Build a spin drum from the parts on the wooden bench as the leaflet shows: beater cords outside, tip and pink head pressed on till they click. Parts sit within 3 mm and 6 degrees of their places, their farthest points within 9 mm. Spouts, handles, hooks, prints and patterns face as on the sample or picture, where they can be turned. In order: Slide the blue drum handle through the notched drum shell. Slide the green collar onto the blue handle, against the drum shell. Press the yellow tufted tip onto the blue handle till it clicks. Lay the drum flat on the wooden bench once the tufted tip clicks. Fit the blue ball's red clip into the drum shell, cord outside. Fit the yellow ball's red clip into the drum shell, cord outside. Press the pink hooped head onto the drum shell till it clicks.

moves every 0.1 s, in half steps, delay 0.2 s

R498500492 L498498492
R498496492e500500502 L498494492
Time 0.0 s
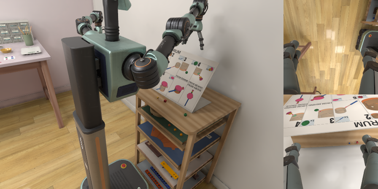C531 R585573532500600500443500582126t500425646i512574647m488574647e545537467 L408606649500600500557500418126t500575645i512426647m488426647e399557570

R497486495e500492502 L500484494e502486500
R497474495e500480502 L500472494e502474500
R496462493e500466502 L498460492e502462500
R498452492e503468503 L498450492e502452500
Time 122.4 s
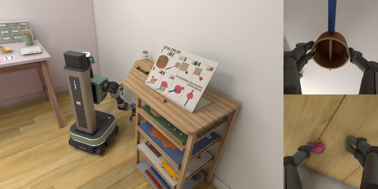C531 R487881707500600499405500531070t500456645i512543647m488542646e457779648 L437789774598490517482492598065t500542646i512460647m488459647e347776694

R512500497
R516496496
R515494494
R509484496
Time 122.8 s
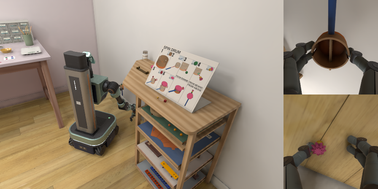C531 R489881707500600500405500531069t500456645i512543647m488542646e458778649 L437789774598490517482492598065t500542646i512460647m488459647e347776694

R503472497
R500458500
R500452500
R500456500
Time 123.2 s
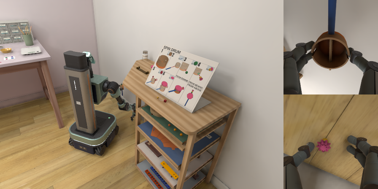C531 R491877706500600500405500531069t500456645i512543647m488542646e458780644 L437789774598490517482492598065t500542646i512460647m488459647e347776694

R500466498
R500480498
hold
hold
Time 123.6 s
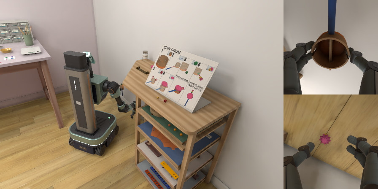C531 R490869706500600500405500531069t500456645i512543647m488542646e458781640 L437789774598490517482492598065t500542646i512460647m488459647e347776694

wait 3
R500498502
R502498501
hold
R500498500
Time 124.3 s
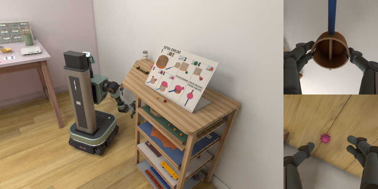C531 R491869706500600500405500531069t500456645i512543647m488542646e458781640 L437789774598490517482492598065t500542646i512460647m488459647e347776694

hold
hold
R508500498t500508500i500492500m500491500
R515502494t500512500i500488500m500488500
R519504493t500512500i500488500m500488500
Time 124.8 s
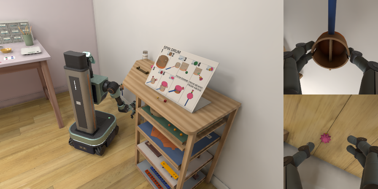C531 R491869706500600500405500531067t500458645i512542647m488541647e458781640 L437789774598490517482492598065t500542646i512460647m488459647e347776694

R515504492t500501500i500499500m500499500
R509502496t500509498i500493499m500493499
Rt500504500i500496500m500497500
Rt500509499i500493499m500493499
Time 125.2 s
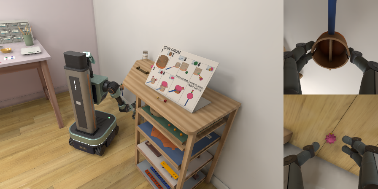C531 R495870705500600500405500531048t500467645i512532647m488532646e460780640 L437789774598490517482492598065t500542646i512460647m488459647e347776694

Rt500519494i500484496m500484496
Rt500503500i500497500m500497500
R500510498t500495502i500503501m500503501
R500524498i500507502
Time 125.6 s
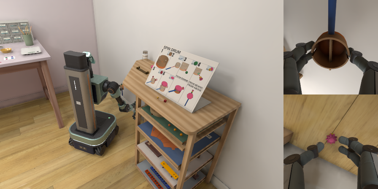C531 R495870705500600500405500531020t500482642i512520645m488520644e461780640 L437789774598490517482492598065t500542646i512460647m488459647e347776694

R500530500m500504501
R500530500
R500530500t500499500
R500528500
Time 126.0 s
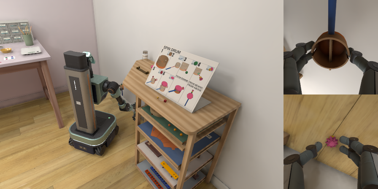C531 R495877704500600499405500531037t500473646i512526647m488527646e461779644 L437789774598490517482492598065t500542646i512460647m488459647e347776694

R498522500
R498514500
R500506500
hold
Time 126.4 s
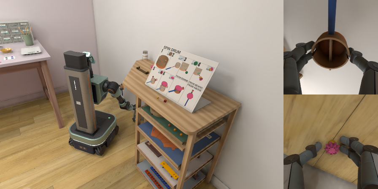C531 R495882705500600500405500531037t500472646i512527647m488527646e462777650 L437789774598490517482492598065t500542646i512460647m488459647e347776694

hold
Rt500504500i500496500m500496500
Rt500512500i500488500m500488500
hold
Rt500513500i500488500m500488500
Rt500504499i500498499m500498499
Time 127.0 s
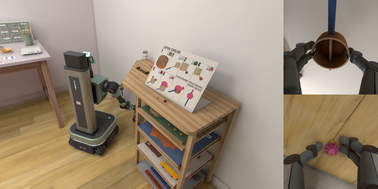C531 R495882705500600500405500531026t500478646i512522647m488521647e462776650 L437789774598490517482492598065t500542646i512460647m488459647e347776694

Rt500508497i500496498m500496498
Rt500511496i500493498m500493498
hold
Ri500494499
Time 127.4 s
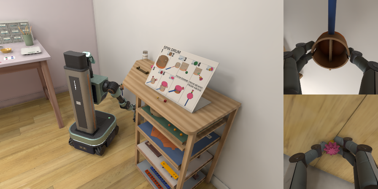C531 R495882705500600500405500531011t500486645i512514646m488514645e462776650 L437789774598490517482492598065t500542646i512460647m488459647e347776694

Rm500494498
hold
R500490500
R500482500
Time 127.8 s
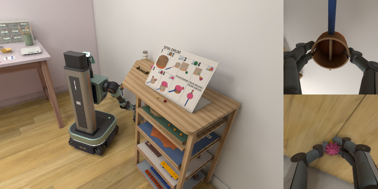C531 R495882705500600500405500531007t500488645i512512646m488512646e462776650 L437789774598490517482492598065t500542646i512460647m488459647e347776694

R500468500
R500460500
R500462498
R500468498
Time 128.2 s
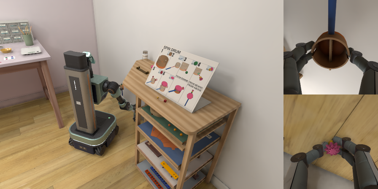C531 R495878705500600500405500531007t500488645i512512646m488512646e461779644 L437789774598490517482492598065t500542646i512460647m488459647e347776694

R500480500
hold
hold
R497484503
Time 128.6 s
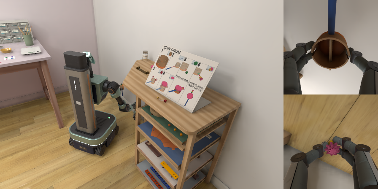C531 R495872704500600500405500531007t500488645i512512646m488512646e461780641 L437789774598490517482492598065t500542646i512460647m488459647e347776694

R489468505
R479450507502502500500
R471436509502506501500
R465422515504514501500
